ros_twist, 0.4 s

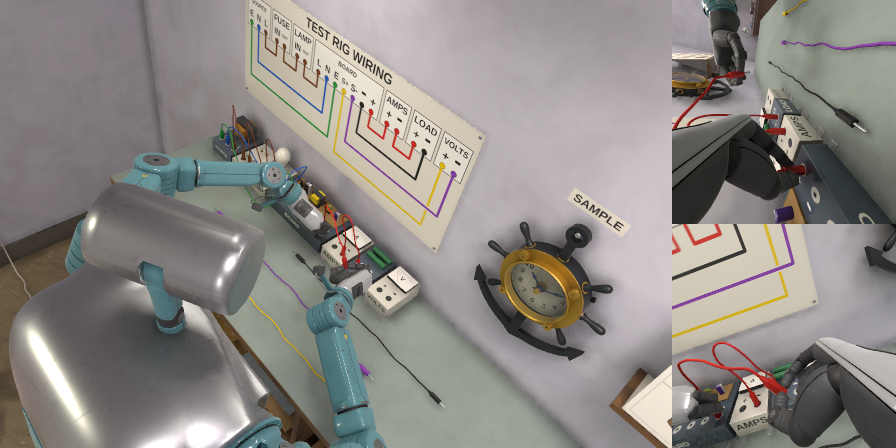R 558 102 127, 36 79 -50, 91 -42 0, 1, tips 17 35 106, 19 56 108, 6 45 65. L 629 265 69, 58 -3 -82, -1 100 -4, 0, tips 14 -37 124, 16 -57 126, 7 -45 63. Base. Camera -79 -393 1136, 52 44 -73, 75 -65 13

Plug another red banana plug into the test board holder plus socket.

right_twist: {linear: {x: 0.000, y: 0.000, z: 0.000}, angular: {x: 0.00, y: 0.00, z: 0.00}}
right_gripper: {position: 0.000}
right_thumb: {thumb_x: 0.000, thumb_y: 0.000, thumb_z: 0.000}
right_index: {index_x: 0.000, index_y: 0.000, index_z: 0.000}
right_middle: {middle_x: 0.000, middle_y: 0.000, middle_z: 0.000}
left_twist: {linear: {x: 0.003, y: -0.003, z: 0.016}, angular: {x: 0.00, y: 0.00, z: 0.00}}
left_gripper: {position: 0.000}
left_thumb: {thumb_x: 0.000, thumb_y: 0.000, thumb_z: 0.000}
left_index: {index_x: 0.000, index_y: 0.000, index_z: 0.000}
left_middle: {middle_x: 0.000, middle_y: 0.000, middle_z: 0.000}
cmd_vel: {linear: {x: 0.000, y: 0.000}, angular: {z: 0.000}}
